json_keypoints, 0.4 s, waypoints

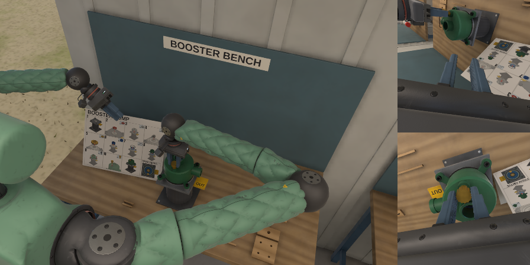R 587 -175 1030, -1 0 -100, 6 100 0, 25. L 635 92 1154, 1 -73 -69, 6 69 -73, 24. Base. Camera -151 -510 1997, 68 22 -70, 34 -94 4
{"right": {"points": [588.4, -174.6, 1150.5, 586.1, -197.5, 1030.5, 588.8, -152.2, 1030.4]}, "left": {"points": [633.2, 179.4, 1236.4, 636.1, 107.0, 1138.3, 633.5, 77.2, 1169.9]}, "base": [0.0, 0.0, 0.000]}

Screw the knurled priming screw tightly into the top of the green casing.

{"right": {"points": [588.2, -174.5, 1150.0, 579.8, -180.8, 1030.1, 596.5, -169.1, 1030.0]}, "left": {"points": [633.6, 179.6, 1236.0, 636.5, 107.1, 1137.9, 633.9, 77.3, 1169.6]}}
